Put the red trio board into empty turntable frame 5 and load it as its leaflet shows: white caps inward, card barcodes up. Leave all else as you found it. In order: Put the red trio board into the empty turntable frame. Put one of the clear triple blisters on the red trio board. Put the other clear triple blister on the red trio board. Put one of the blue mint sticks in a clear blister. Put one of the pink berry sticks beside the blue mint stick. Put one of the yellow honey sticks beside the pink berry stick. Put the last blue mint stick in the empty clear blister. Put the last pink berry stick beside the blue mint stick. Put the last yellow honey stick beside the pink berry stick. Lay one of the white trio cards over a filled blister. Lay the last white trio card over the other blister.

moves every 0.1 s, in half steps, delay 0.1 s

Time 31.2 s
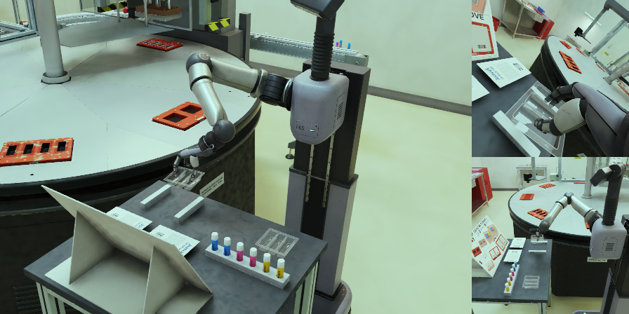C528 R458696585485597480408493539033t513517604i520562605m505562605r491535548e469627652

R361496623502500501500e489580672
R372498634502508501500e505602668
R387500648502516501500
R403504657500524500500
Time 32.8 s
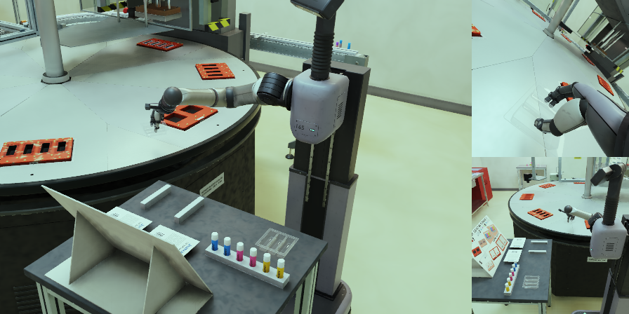C528 R424701688475597500474494596033t513517604i520562605m505562605r491536548e499679711

R531512653503568500500e536460542
R533512649503568500500e531440545
R536510646502566501500e527438540
R535508641502564501500e522438534
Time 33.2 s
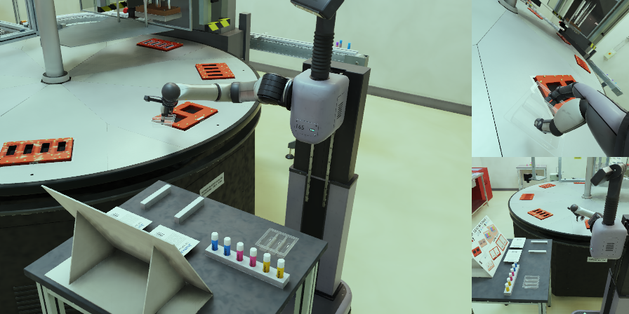C528 R429704713477597509510493599033t513517604i520562605m505562605r491536548e504672717

R533508629502558501500e517438528
R528506616502554501500e506440519
R524506598502544501500e500450513
R520504580502538501500e497456508
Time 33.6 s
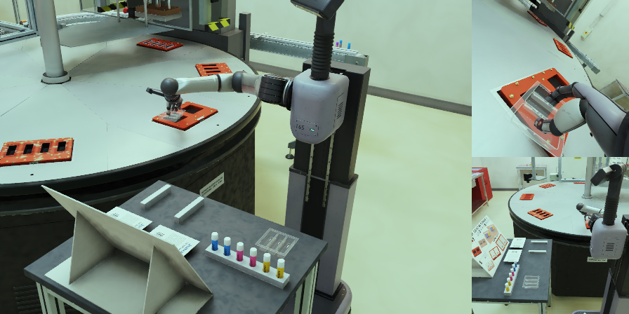C528 R433705732481597515539493592033t513517604i520562605m505562605r491536548e506663721

R514502558500528500500e493470502
R512500541500520500500e494478501
Re497486500
hold
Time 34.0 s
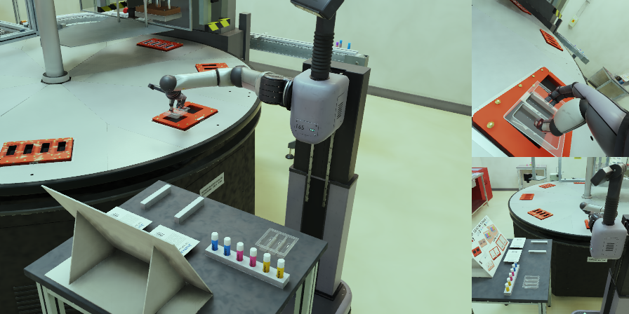C528 R435706741483597518551493586033t513517604i520562605m505562605r491536548e506659722

hold
R501498498
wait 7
R501498496
hold
hold
R501500496
